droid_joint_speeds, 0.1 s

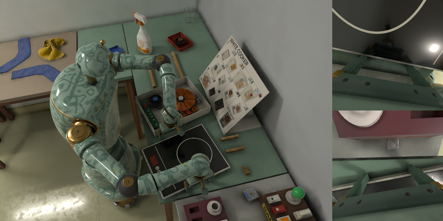R joints 99 42 -88 71 -128 105 -124, 629 -321 17, 4 -2 -100, -87 -49 -3, 110. L joints 112 0 -105 85 -108 93 -5, 478 -54 17, 0 4 -100, -87 -50 -2, 110. Torso joints 223. Base. Camera 570 -759 1159, -10 60 -79, 99 10 -5

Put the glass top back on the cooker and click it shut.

[0.00, 0.01, 0.00, 0.15, -0.02, 0.02, 0.12, 0.00, 0.00, -0.09, 0.00, -0.17, 0.03, 0.02, -0.09, 0.00, 0.000, 0.000, 0.000, 0.00]
